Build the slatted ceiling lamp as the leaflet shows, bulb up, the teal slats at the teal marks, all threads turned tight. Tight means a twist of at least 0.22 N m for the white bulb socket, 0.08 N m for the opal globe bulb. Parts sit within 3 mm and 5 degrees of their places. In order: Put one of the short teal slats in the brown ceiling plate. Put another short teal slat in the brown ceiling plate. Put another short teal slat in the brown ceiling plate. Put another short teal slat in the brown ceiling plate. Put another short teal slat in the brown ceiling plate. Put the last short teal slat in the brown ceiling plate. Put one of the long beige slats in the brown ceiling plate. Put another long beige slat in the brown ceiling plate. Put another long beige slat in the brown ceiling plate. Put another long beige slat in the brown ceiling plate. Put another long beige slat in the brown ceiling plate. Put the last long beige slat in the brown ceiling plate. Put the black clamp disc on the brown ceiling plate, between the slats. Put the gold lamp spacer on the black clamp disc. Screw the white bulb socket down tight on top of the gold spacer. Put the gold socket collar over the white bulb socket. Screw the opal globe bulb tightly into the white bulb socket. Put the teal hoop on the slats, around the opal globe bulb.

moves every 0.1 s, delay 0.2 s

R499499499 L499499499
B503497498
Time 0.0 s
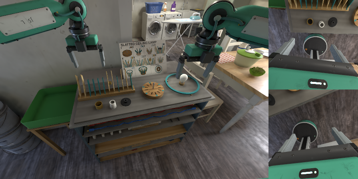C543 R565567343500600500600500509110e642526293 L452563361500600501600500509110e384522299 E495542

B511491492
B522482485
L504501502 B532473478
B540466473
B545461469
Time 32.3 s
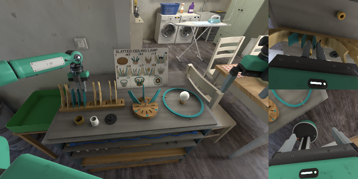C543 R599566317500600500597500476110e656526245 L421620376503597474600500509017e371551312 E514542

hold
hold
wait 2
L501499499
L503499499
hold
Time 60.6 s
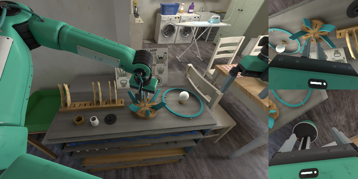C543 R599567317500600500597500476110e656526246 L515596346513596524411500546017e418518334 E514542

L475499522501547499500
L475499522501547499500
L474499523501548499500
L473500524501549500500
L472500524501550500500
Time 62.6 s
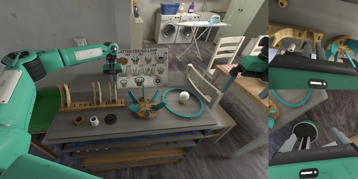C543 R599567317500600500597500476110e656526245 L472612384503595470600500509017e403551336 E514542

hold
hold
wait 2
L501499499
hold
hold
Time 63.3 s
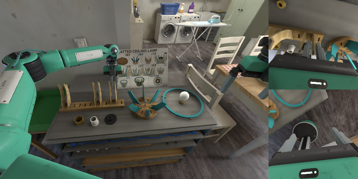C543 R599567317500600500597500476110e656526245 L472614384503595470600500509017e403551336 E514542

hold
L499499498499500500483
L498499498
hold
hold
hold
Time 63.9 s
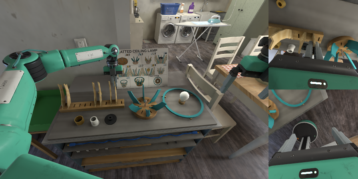C543 R599567317500600500597500476110e656526245 L472614384503595469600500509005e404551336 E514542

hold
L499498499
L499496499
L500489499
L500480499
L502462499500499500500
L506445499500497500500
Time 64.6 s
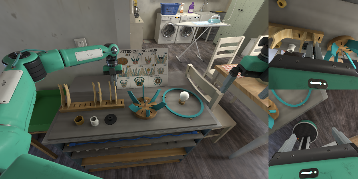C543 R599567317500600500597500476110e656526245 L472612384503595469600500509004e403551336 E514542

L519434498501492500500e514471502
L535434498501485500500e523469504
L552449497502478501500e534474508
L561471497502473502500e538483509
L556504497502475501500e533498510
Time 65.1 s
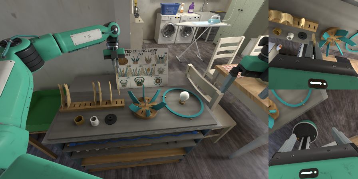C543 R599567317500600500597500476110e656526245 L480585384507595471598499521004e408538337 E514542

L543532498502480501500e524511509
L524548498501488500500e514519508
L510549498
L501536499501498499500
L498521499
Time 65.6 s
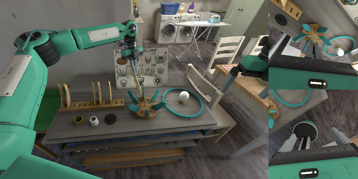C543 R599567317500600500597500476110e656526245 L505589383514597478583501556004e421537341 E514542

L498508499500500500500
hold
hold
hold
L499499499
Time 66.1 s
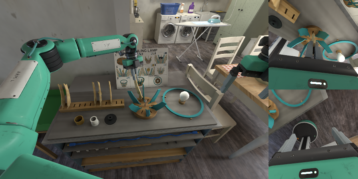C543 R599567317500600500597500476110e656526245 L505600383515597478582500557004e421542342 E514542

hold
L499502499
L499508499
L499513499501500499500
L499514499
L499514499
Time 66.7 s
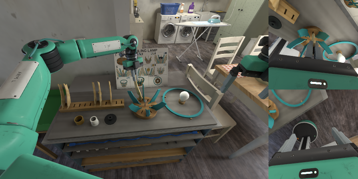C543 R599567317500600500597500476110e656526245 L505602384514597478582500557004e421543342 E514542

L500516499
L500517499
L500516499
L499511499
L499505499
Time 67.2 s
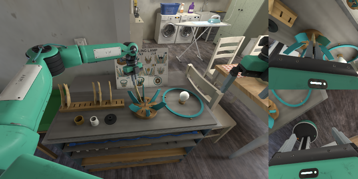C543 R599567317500600500597500476110e656526245 L505611384515597479582500557005e421548342 E514542

hold
hold
hold
L499502499500500500512
hold
hold
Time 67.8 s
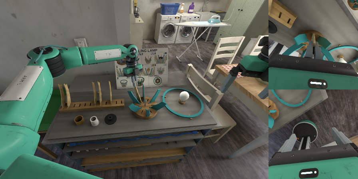C543 R599567317500600500597500476110e656526246 L505613384515597479582500557004e421549343 E514542

hold
hold
L499497498
L500494499
L500488499
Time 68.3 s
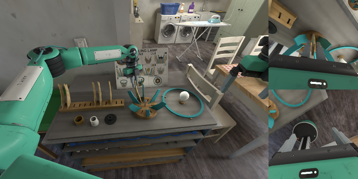C543 R599567317500600500597500476110e656526245 L505613384515597479582500557016e421549342 E514542

L499477499
L497462499
L490459500500503500500e498480497
L478468500500508500500
L462483500499513499500
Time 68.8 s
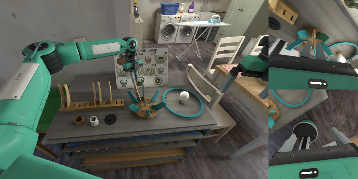C543 R599567317500600500597500476110e656526245 L505601383515597479582499557016e420545342 E514542

L447493501498518499500
L437498501498521499500
L434499501498522499500
L441499500498520499500e474501489
L456500500499516500500
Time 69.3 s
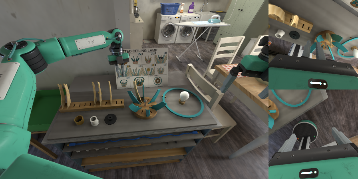C543 R599567317500600500597500476110e656526245 L480595384510596473595499530016e408542337 E514542

L472506500499511500500
L487519499
L495531499
L499540499
L500537499
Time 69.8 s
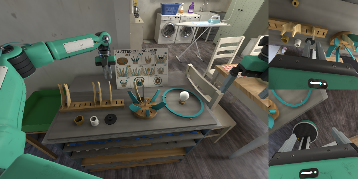C543 R599567317500600500597500476110e656526245 L463600385504595470600498510016e398545333 E514542

L500525499
L500511498
L500503498501500500500
hold
hold
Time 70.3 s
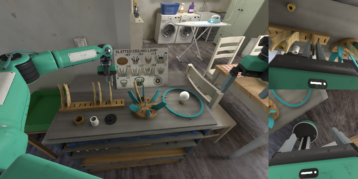C543 R599567317500600500597500476110e656526245 L463614384504595470600499510016e398551333 E514542

hold
L500499500500500500483
L500499499
hold
hold
hold
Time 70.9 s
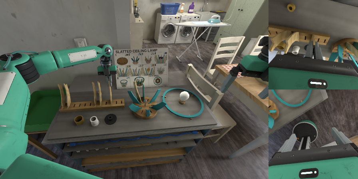C543 R599567317500600500597500476110e656526245 L463614385504595470600499510004e397551333 E514542

L500499499499500501500
hold
L500497498
L499493498
L499487498
L501474499500501500500e504488501
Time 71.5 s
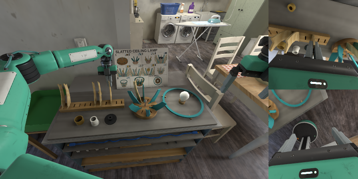C543 R599567317500600500597500476110e656526245 L463614384503595470600500510004e398551334 E514542

L504457500e507481502
L514442500500503500500e516474505
L528436499501506500500
L544438500501510500500
L557446500501513500500
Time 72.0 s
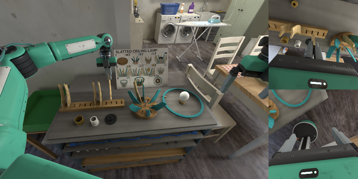C543 R599567317500600500597500476110e656526245 L466597385503595469600500508004e400543334 E514542

L564462500501514500500e564471513
L566480500502514500500e567477511
L565495501502514500500e567492509
L565506501502515500500e569504507
L563521501502514499500e567513505
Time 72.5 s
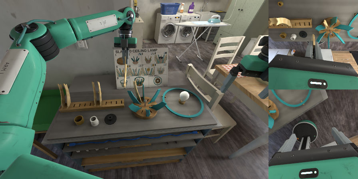C543 R599567317500600500597500476110e656526245 L495573386496596472599500485004e427529340 E514542

L560540500502513499500e563522502
L548551500501511499500
L534551500501508499500
L518540500501505499500
L505525500
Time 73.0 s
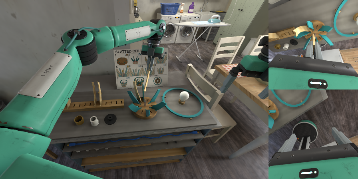C543 R599567317500600500597500476110e656526245 L527588386489596475592500461004e459536342 E514542

L499512499
hold
hold
hold
L498505500
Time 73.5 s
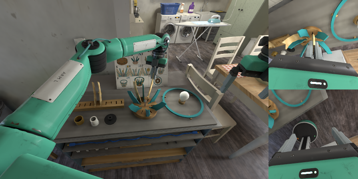C543 R599567317500600500597500476110e656526245 L532600387489597476590500457004e465543342 E514542

L497511500
L497514499
L497514499
L498515499
L498516499
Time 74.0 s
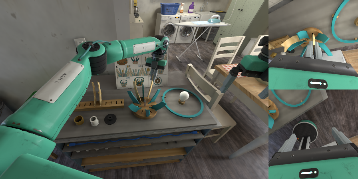C543 R599567317500600500597500476110e656526245 L532604387489597476590500457004e464545343 E514542

L499517499
L498514499
L499508499
hold
hold
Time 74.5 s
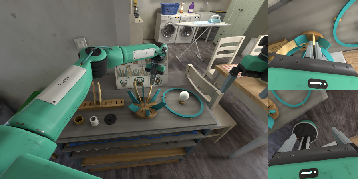C543 R599567317500600500597500476110e656526245 L532613387489596476590500457005e464550343 E514542

hold
L498502499500499500513
hold
hold
hold
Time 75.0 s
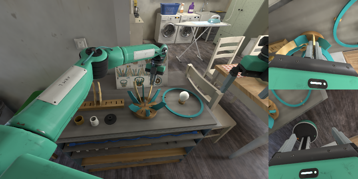C543 R599567317500600500597500476110e656526246 L532613387489596476591500458016e465550343 E514542

hold
L499498498
L499497499
L498492499
L498484499
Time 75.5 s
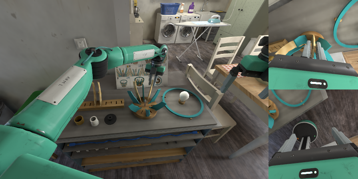C543 R599567317500600500597500476110e656526245 L532613387489596476591500458017e464550343 E514542

L498468499
L495454499
L486452498500498500500
L474460497500496500500
L457476497499493500500e459483502
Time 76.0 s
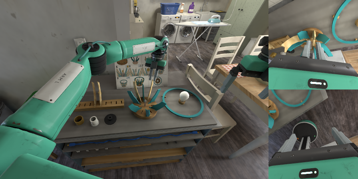C543 R599567317500600500597500476110e656526245 L531601387489596476591500458017e463544343 E514542

L444490497499490500500e446492503
L436497497499489500500e439496500
L435499496499489500500
L435499496498488500500
L435499496498488500500
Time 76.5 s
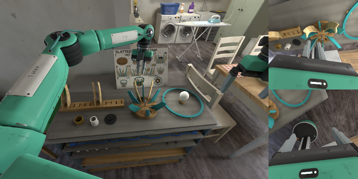C543 R599567317500600500597500476110e656526245 L508590386492596474596500471017e439536343 E514542

L434499497499489500500
L434499497499489501500e450501483
L435499496499488501500e453501481
L437499496499489500500e456504480
L443503497499490500500e463505481
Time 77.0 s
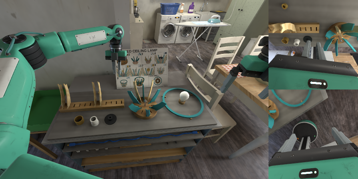C543 R599567317500600500597500476110e656526245 L474590384498596472600500492017e407537336 E514542

L453508497499492500500
L469524498499494500500
L483540498
L494547499500499501500
L498542499
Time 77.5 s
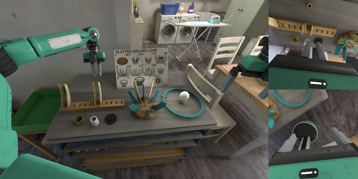C543 R599567317500600500597500476110e657526246 L448595383504595470600499509017e388540327 E514542

L500529498
L500516498
L500506499
L500501499
hold
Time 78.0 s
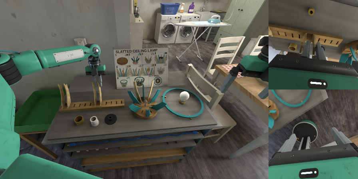C543 R599567317500600500597500476110e656526245 L446614383503595470600500510017e387548327 E514542

hold
L501499499500500499482
L502499499499501499500
hold
hold
hold
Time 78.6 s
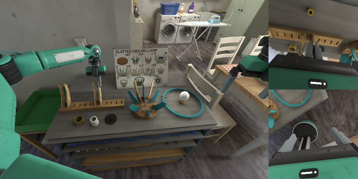C543 R599567317500600500597500476110e656526245 L446614383504595470600499509004e387549327 E514542

hold
L500498499
L500495499
L500490499e503493501
L500483499
L501473498500499500500
L503466497500497500500
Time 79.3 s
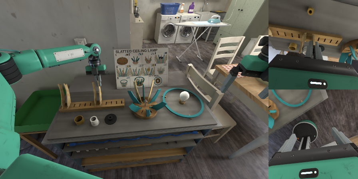C543 R599566317500600500597500476110e656525245 L446612383504595469600499509004e388547327 E514542

L509472494500491500500
L518485489501483501500
L531495483501471501500
L542498477501461501500e497495497
L549499474501454501500e497494497
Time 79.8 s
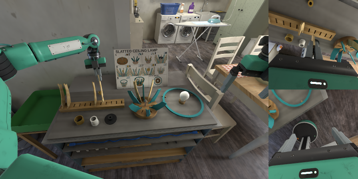C543 R599566317500600500597500476110e656526245 L452600380508595471596500527004e387542326 E514542

L552498473501451501500e499492498
L551499472500450500500e504491501
L549500473500452501500
L545500476500456501500
L539499479500461501500
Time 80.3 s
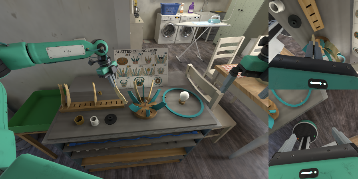C543 R599567317500600500597500476110e656526246 L478600367525596488542500591004e386539324 E514542

L527499485500472500500
L515499491500484500500
L506499495500493500500
hold
hold
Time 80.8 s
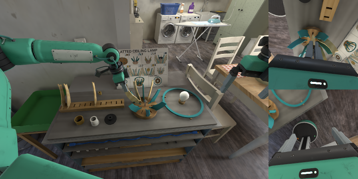C543 R599567317500600500597500476110e656526246 L493600360526597502492500600004e392533328 E514542

hold
L499504500e502499501
L499509500
L499512500501499500500
L498512500
L498511500
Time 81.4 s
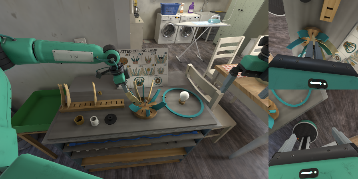C543 R599567317500600500597500476110e656526246 L493602360526596502492500600004e393533328 E514542

L499510499
L500512499
L500516499
L500521499
L502521499
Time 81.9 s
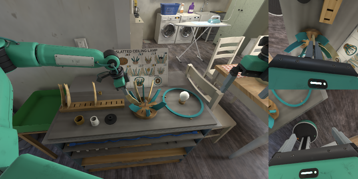C543 R599567317500600500597500476110e656526246 L493607360527596503491499600005e392535329 E514542

L503516499
hold
hold
hold
L502504499
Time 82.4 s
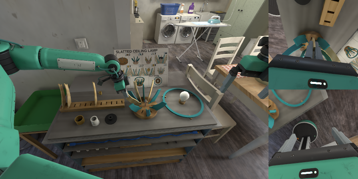C543 R599567317500600500597500476110e657526246 L493612360527596503491499600005e393538329 E514542

L502501499
L502497499
L501493498
L500491498
L499491498
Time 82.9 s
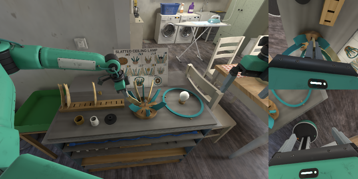C543 R599567317500600500597500476110e656526246 L493611360526597503491500600005e393537329 E514542

hold
hold
hold
hold
hold
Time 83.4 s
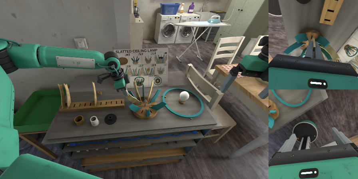C543 R599567317500600500597500476110e656526245 L493609360526597503491500600005e393536329 E514542

L500498499
L500497499
L499497499
L499497499
hold
hold
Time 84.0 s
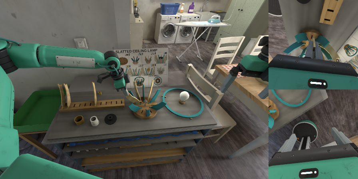C543 R599567317500600500597500476110e656526245 L493608360526597503491500600005e393536329 E514542

hold
L501499499500501503500e509494504
L502498499499501507500
L503499499499501507500
L502501499500500505500
L501503499500500503500
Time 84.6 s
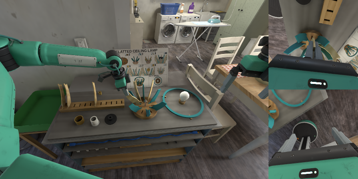C543 R599567317500600500597500476110e656526246 L493608360522598502492500600005e396534330 E514542

L499503499
hold
hold
hold
L500501499
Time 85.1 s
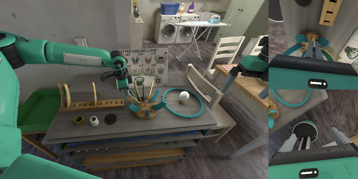C543 R599567317500600500597500476110e656526245 L494609360516599501492500600005e399533331 E514542

L500503498
L500505498
L500507499
L499511499
L499514499
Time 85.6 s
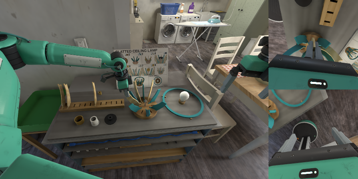C543 R599567317500600500597500476110e656526245 L494611360516599501492500600005e399534332 E514542

L499514499
L500511499
L500506499
hold
hold
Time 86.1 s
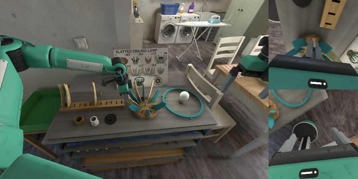C543 R599567317500600500597500476110e656526246 L494617360517599502492500600005e400537333 E514542

hold
L500503499500500500512
hold
hold
hold
hold
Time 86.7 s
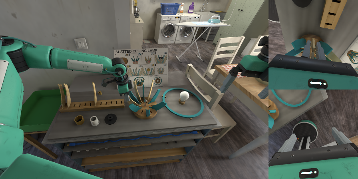C543 R599567317500600500597500476110e656526246 L494618360517599501492500600017e400537333 E514542

L499497499
L499494499
L499489500
L499476499e500488497
L500458499e498481494
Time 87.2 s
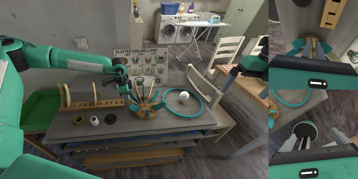C543 R599567317500600500597500476110e656526245 L494617360517599502492500600017e400537333 E514542

L497451500500502500500e494481492
L492458502500507499500e492488492
L481473508500516498500
L465489514500528498500
L453497519499538497500
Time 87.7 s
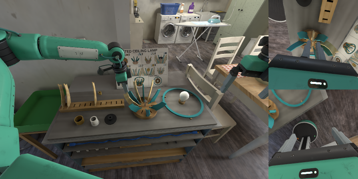C543 R599567317500600500597500476110e656526246 L493598360517598501496500600017e396529329 E514542

L445500522498544496500
L441499523498548495500
L438499523498550496500
L438499523498550497500
L441500522497547498500
